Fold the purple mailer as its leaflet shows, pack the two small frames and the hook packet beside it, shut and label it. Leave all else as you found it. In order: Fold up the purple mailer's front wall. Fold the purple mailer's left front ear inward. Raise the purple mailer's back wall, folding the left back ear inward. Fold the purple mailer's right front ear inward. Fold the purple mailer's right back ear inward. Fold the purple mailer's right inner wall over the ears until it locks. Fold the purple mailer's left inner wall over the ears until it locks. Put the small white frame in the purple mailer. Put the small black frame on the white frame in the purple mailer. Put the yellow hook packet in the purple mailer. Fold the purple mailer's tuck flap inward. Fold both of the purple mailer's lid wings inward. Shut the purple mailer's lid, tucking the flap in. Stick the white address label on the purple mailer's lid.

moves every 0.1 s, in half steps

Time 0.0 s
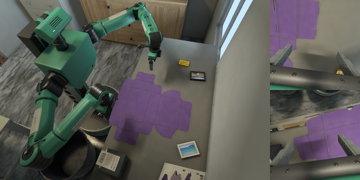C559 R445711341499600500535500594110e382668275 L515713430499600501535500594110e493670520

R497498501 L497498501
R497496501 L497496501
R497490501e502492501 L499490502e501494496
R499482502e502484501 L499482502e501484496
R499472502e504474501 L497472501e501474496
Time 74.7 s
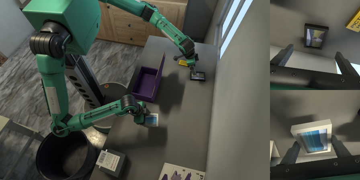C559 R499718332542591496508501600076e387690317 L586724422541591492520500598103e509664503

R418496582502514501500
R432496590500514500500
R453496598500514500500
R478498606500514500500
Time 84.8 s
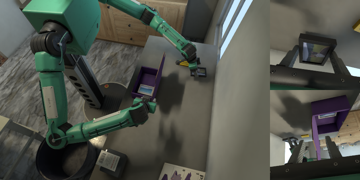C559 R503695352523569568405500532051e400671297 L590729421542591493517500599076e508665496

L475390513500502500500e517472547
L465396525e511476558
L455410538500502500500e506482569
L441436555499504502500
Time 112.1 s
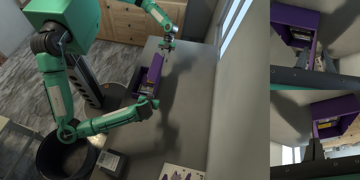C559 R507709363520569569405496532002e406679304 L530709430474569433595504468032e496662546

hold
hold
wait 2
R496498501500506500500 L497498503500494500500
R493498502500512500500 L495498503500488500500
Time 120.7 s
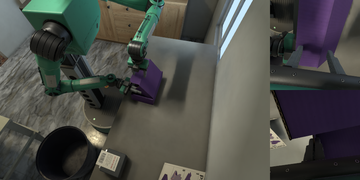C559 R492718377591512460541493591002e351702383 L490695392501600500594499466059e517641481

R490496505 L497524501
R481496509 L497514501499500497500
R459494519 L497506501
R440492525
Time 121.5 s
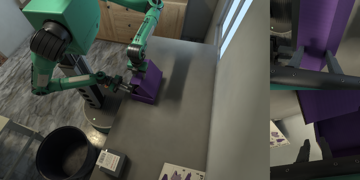C559 R473716380591516463539491592025e335691379 L489700392503600498594497466053e517643482

R461502442521486519500 L491514503499500491500
R474502434523484520500e477466384 L493512502498500493500
R490502432525482522500 L496508501499500496500
R506504433526482525500
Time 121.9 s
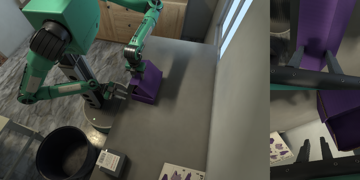C559 R468717367591534478530481593025e329683356 L487702393508600497594492466053e516644482

R525506441528482525500 L500502500
R542504452528482525497
R555504465526482525500
R561506473526482525496
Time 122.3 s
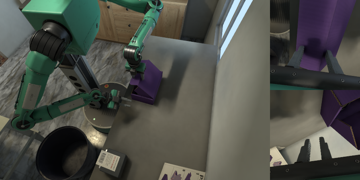C559 R476718356585553498522467592022e347675317 L488702392508600497594492466053e516644481

R567506481526482525500
R567504485528482525496
R567504485527480527500
R567504485525480527500e611448438
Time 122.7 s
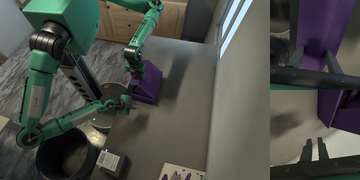C559 R490720352573566520518454587014e373662295 L488703392508600497594492466053e516644482

R569502488526482525500e597470465
R569504494528482525500e589492483
R569506500528482525500e589508496
R568508511528482525486
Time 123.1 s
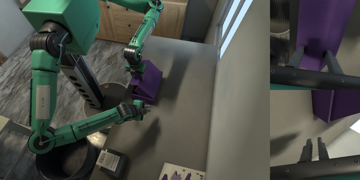C559 R503722349558572538517443581014e392660290 L488703392508600497594492466053e516644482

R564510524526482525500
R555514538526482525500
R544520553526482525500
R534524565526482523500
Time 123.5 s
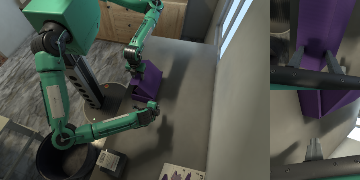C559 R516725354539571559518432571000e409669297 L488702392508600497594492466053e516644482

R526526577523484520500
R519528581517488518500
R514526576511492512500
R510522564505496506500
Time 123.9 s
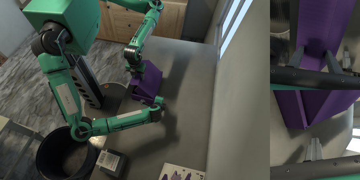C559 R522732371521564573522424561000e422678307 L488702392508600497594492466053e516644481

R507514540
R502506520
hold
hold
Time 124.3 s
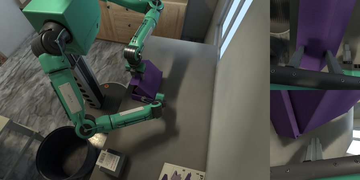C559 R523734376521564574522423561000e424680310 L488702393508600497594492466053e516644481

hold
R490498505
R481498509 L499502504
R471498512 L497510503499500497500
R466498515 L497518503498500493503
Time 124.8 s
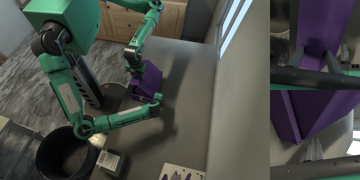C559 R521734377521564574522424561000e422680309 L488703393508600497594491466053e516645482

R473498513500498500500 L502530501497498491500
R484498505 L504536499495498488500
R492498504 L509540499494500486500
L513540498493500481493
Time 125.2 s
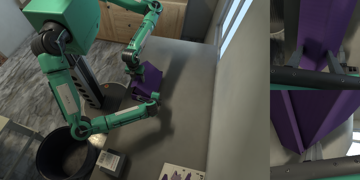C559 R516734378521564574521424561000e419680308 L488710392516598494593483467057e515647481

L513540500493500477500
L508540500490500472487
L501538503489500467500e491514489
L494534505489500467500e490514484
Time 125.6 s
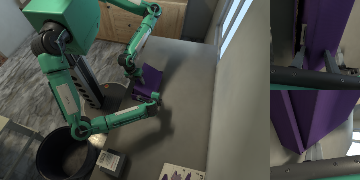C559 R516734378521564574521424561000e419679308 L490718392535593488588463469045e514651480

L490528505492500479497
R495500503 L486522506498500493505
R495494496 L482516509505500512500
R493488487 L481508509509500526505
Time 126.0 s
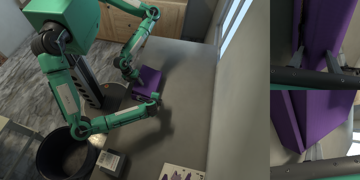C559 R516734379520564574521424561000e419679308 L488722392543589485584455470052e512653479

R490474465 L481504509512500535500
R485462447497498497500e482466465 L481504509513500538503
R479454433489496495500 L482506509513500538500
R474456429484492491500 L483508507512500537503
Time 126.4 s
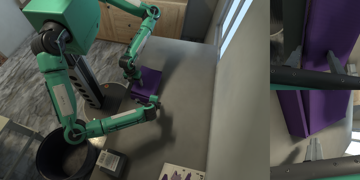C559 R514728370521565573520424562000e415673301 L484723394520598493592479467062e512654481

R468464436476488489500 L487512507510500530500
R463472443471484485500 L492516504506498521500
R458478447467482484500 L492520504503498511500
R453482448467482484500 L494522505503500505500
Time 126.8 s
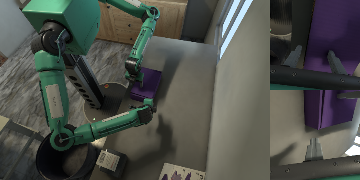C559 R507721356521576562507436576000e407662292 L482726394502600499594498467065e511657482

R450488451467484484500 L496520505
R445490454467484484500 L497514503
R444494458467484484500 L497512503499500502500
R444494458467482484500
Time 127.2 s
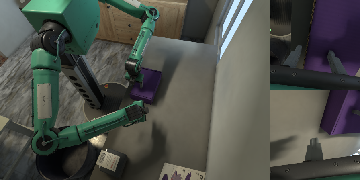C559 R494719344525587543488459590000e397651286 L482728394502600499594498467065e511657482

R444496458467482484500
R444494458468484482500
R442494459468484482500
R442494459467484484500
